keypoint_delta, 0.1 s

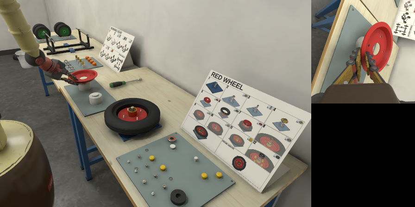R -446 530 1107, 30 71 63, 31 -70 64, 9. Base. Camera 612, 1 52 86, 100 -3 0

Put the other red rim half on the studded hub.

R525481475502495504497508492 B500500500
